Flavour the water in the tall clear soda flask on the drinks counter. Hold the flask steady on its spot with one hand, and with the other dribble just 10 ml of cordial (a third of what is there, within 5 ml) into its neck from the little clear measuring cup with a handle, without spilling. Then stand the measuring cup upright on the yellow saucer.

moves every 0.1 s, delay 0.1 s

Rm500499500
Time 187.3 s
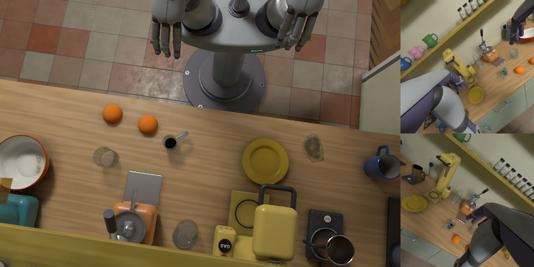C580 R487675342500600500479500402105t516488636i528615637m506616638r482616634 L551667344499600499521501598106t517512636i528385637m506384638r482384634

R500501499500500499500 L501501499
R499503498499499497500 L501502498499501499500
R499505496498498494500t500503501i500498501r500499500 L503503496499503499500
R498508494497497491500t500507502i500496501m500498500r500498500 L504505494499505499500
R498512492497496488500t500502500i500499500m500499500 L506507491498506498500
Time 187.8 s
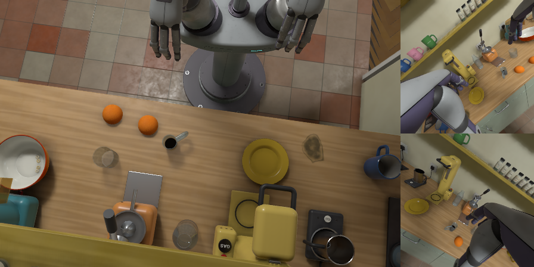C580 R487677341507600498481499402105t516489636i528614638m505615638r482615634 L552668342501600498524502597106t517512636i528385637m505384638r482384634

R497513492496496485500t500499500m500499500 L507509489497507497500
R499514491494496483500i500501500 L509511487496509497500
R499515491493497483500t500499500i500499500m500498500r500499500 L509513485495510496500
R498517491493499482500m500499500 L510514484494510496500
R499518490493500482500t500501500m500499500r500499500 L510515483494511496500
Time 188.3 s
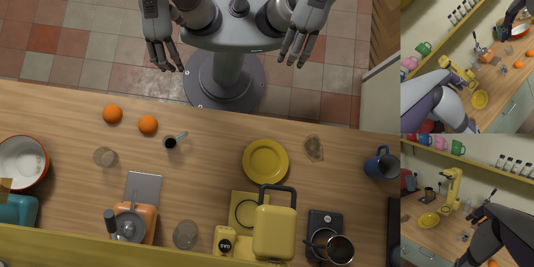C580 R487684335535593490487494401105t516490636i528612638m505613638r483613634 L556674335506599491539506592106t517512636i528385637m505384638r482384634

R499518490492501483500r500499500 L511515483494511496500
R499519490492502483500t500501500i500499500m500499500r500499500 L510515483494511496500
R499519491492503483500 L509514484494511496500
R499520490492505484500t500501500i500499500m500498500r500499500 L509515483493510496500
R500520489491507485500r500499500 L509516483493510496500
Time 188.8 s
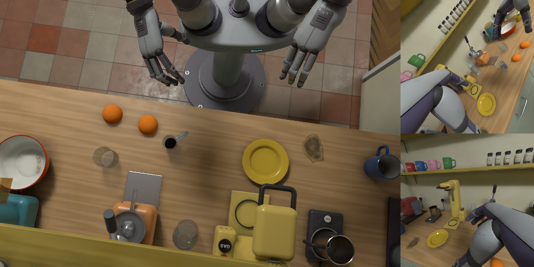C580 R488694329563574476481485403103t517492637i528611638m505612638r483612634 L562682325511597478558512581106t517512636i528385637m505384638r482384634

R500519489491508485500t500501500i500499500r500498500 L509516483493510496500
R500519490492509485500m500499500r500499500 L508516483493510496500
R500520489493510486500t500501500i500499500m500499500r500499500 L508516482492510496500
R500520489493512487500 L507516482492510496500
R500520489494513488500t500501500i500499500 L507516483492509496500
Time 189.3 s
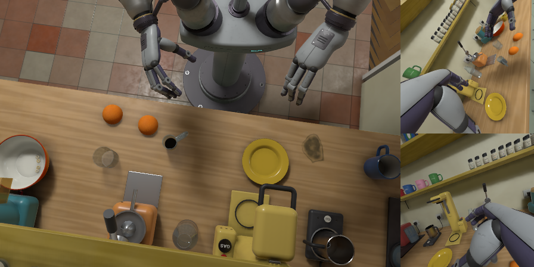C580 R489703323574550455460478411100t517493637i528609638m506610638r483610634 L566691314513592462573517566106t517512636i528385637m506384638r482384634

R501520489496514489500m500499500r500499500 L506516482492509496500
R501520489497516490500t500501500i500499500 L506517482491509496500
R501519489498517491500m500498500r500498500 L505517482491509495500
R502518489500517492500t500501500i500499500m500499500r500499500 L506517482491508495500
R502517489502517493500m500499500r500499500 L505517482491508496500
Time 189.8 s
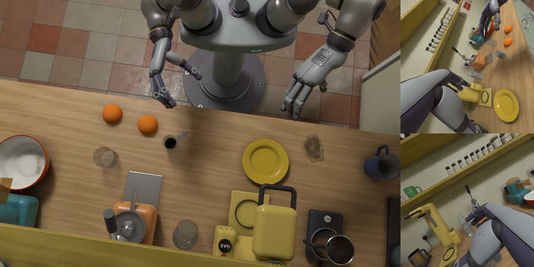C580 R489713316565532431432483428097t517495637i528608638m506609638r483609634 L570700304512583446585519549106t517512636i528385637m505384638r482384634

R502516490502517495500t500501500i500499500 L504517483491508496500
R502516489503518496500i500499500m500498500r500498500 L504517482490507495500
R502515489504518496500t500501500i500499500m500499500r500499500 L504517481490507495500
R502514490504518497500i500499500m500498500r500499500 L503518481490507495500
R502514491504518498500t500501500i500499500m500499500 L503518481489506495500
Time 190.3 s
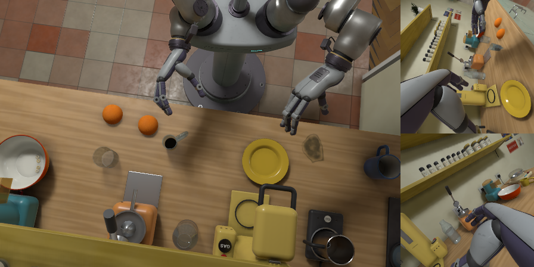C580 R488722310542531415411494454094t517496637i528606638m506607638r483607634 L572709293510571430593519533106t517512636i528385637m505384638r482384634

R503513491504518499500m500499500r500498500 L503517482489506495500
R503512491503518499500t500501500i500499500r500499500 L501517482489506495500
R503512491503519499500m500499500r500498500 L501518481489505495500
R502512491503519499500t499501500i500499500r500499500 L502517481489504495500
R502512491503518500500t500503500i500498500m500499500r500499500 L502517481489503495500
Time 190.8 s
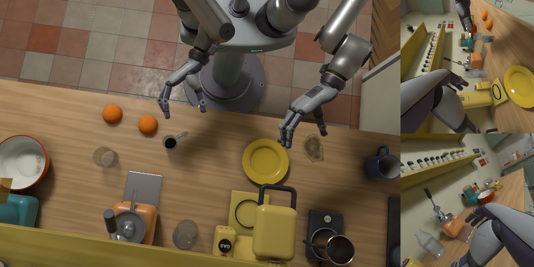C580 R488729305511536408401498488091t517498637i527605638m506606638r483606634 L572718282508554416597515519106t517512636i528385637m506384638r482384634

R502511491502518500500t500501500i500499500 L501517481489503494500
R502511491501519500500t500503500i500498500m500499500r500499500 L500517480488502494500
R502512490501519500500t500501500i500499500 L500516481488502495500
R501513489501519500500m500498500r500498500 L501516481488502494500
R501511490500518500500i500499500m500499500r500499500 L500514482489501494500
